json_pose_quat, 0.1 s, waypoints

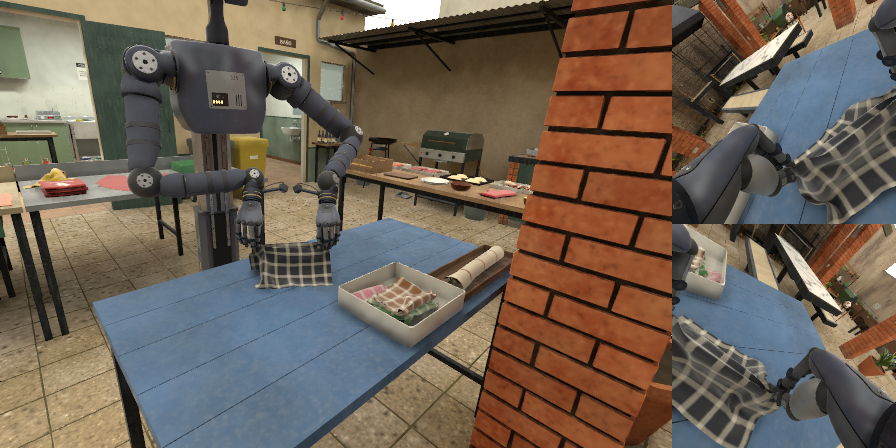R 326 -1 110, 4 -3 -100, 89 -45 5, 0, tips 16 41 123, 22 48 125, 8 51 126, -13 46 122, -28 49 109. L 431 181 109, 6 -4 -100, -84 54 -7, 0, tips 14 -37 125, 22 -50 125, 2 -48 126, -13 -47 122, -27 -49 109. Base. Camera 1284 -370 529, -77 55 -32, 56 82 4
{"right": {"position": [0.326, -0.001, 0.110], "rotation": [0.026, 0.852, 0.522, 0.009], "gripper": 0.000, "thumb": [0.016, 0.041, 0.123], "index": [0.022, 0.048, 0.125], "middle": [0.008, 0.051, 0.126], "ring": [-0.013, 0.046, 0.122], "little": [-0.028, 0.049, 0.109]}, "left": {"position": [0.431, 0.181, 0.109], "rotation": [0.018, -0.479, 0.877, -0.033], "gripper": 0.000, "thumb": [0.014, -0.037, 0.125], "index": [0.022, -0.050, 0.125], "middle": [0.002, -0.048, 0.126], "ring": [-0.013, -0.047, 0.122], "little": [-0.027, -0.049, 0.109]}, "base": [0.000, 0.000, 0.000]}

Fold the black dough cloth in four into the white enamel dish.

{"right": {"position": [0.346, -0.013, 0.158], "rotation": [0.017, 0.856, 0.516, 0.008], "thumb": [0.020, 0.077, 0.103], "index": [0.018, 0.026, 0.113], "middle": [0.005, 0.039, 0.119], "ring": [-0.013, 0.047, 0.122], "little": [-0.028, 0.050, 0.109]}, "left": {"position": [0.451, 0.169, 0.157], "rotation": [0.014, -0.471, 0.882, -0.024], "thumb": [0.021, -0.080, 0.101], "index": [0.017, -0.025, 0.112], "middle": [0.005, -0.036, 0.119]}}
